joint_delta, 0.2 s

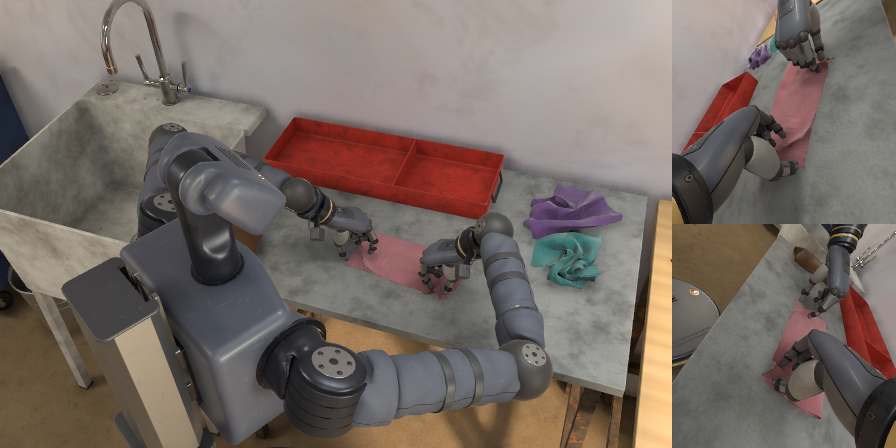R joints 70 25 -76 80 102 -73 -61, 514 -17 16, 1 -1 -100, -34 94 -2, 8, tips 15 31 124, 15 64 125, 6 43 73, -10 41 65, -22 40 58. L joints 71 64 -91 131 39 -53 54, 452 169 22, 7 -4 -100, -89 45 -8, 24, tips 15 -19 125, 15 -74 126, 6 -43 74, -10 -40 66, -21 -39 59. Torso joints 608. Base. Camera -229 -694 1141, 43 59 -68, 77 -63 -6

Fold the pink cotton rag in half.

R499500499498500500499501t500500500i501499500m500501500r500500500l500500500 L503486503485507499496499t500500500i500500500m500500499r500500500l500500499 B500500500
